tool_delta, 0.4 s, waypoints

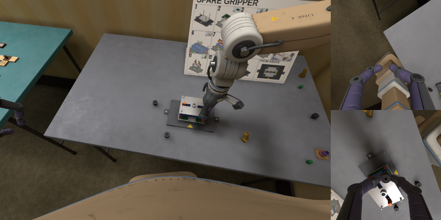R 155 512 286, 0 100 0, -67 0 -75, 15, tips 0 -16 146, 0 16 146. L -423 405 180, 0 100 0, 63 0 78, 16, tips 0 17 146, 0 -16 146. Base. Head -5 60. Camera 622, 0 87 50, 100 0 0

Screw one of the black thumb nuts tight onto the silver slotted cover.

R500500499500500613485t500517492i500475488 L500500500500500500501t500499500 B500500500
